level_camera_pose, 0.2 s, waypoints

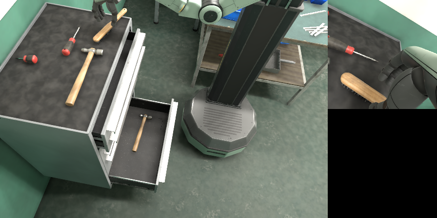R -204 771 942, -4 100 -8, -91 0 42, 52, tips 19 20 149, 27 91 150, 5 91 150, -16 92 145. Camera 1816, 7 85 52, 100 -8 0
R449693486496600492409500542052t500500500i500500500m500500500r500500500

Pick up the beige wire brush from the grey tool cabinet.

R448694485496600492409500542052
